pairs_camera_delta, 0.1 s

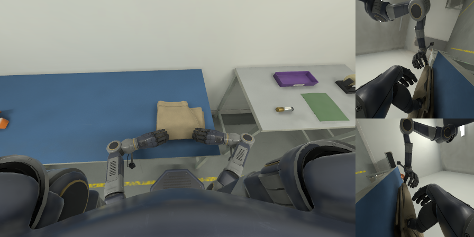R 112 98 672, -65 -15 75, -75 -3 -66, 44, tips 14 16 123, 21 75 125, 4 75 126, -13 76 121, -28 78 109. L -82 105 666, 59 -22 77, -77 12 62, 43, tips 14 -18 123, 21 -75 125, 4 -75 125, -13 -76 121, -28 -78 109. Base. Head -3 60. Camera 904, 0 -50 -87

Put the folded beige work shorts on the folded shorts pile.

R: position x=-2 y=-1 z=-1 rotation rx=-0.2 ry=+0.1 rz=+0.1 grip=+19 thumb thumb_x=+2 thumb_y=-14 thumb_z=+1 index index_x=+0 index_y=+5 index_z=+0 middle middle_x=+0 middle_y=+4 middle_z=+0 ring ring_x=+0 ring_y=+5 ring_z=+0 little little_x=+0 little_y=+5 little_z=+0 | L: position x=+1 y=+0 z=+1 rotation rx=-0.5 ry=-0.1 rz=-0.2 grip=+23 thumb thumb_x=+7 thumb_y=+20 thumb_z=+0 index index_x=+0 index_y=-3 index_z=+0 middle middle_x=+0 middle_y=-4 middle_z=+0 ring ring_x=+0 ring_y=-3 ring_z=+0 little little_x=+0 little_y=-3 little_z=+0 | base forward=+0 left=+0 turn_left=+0.0
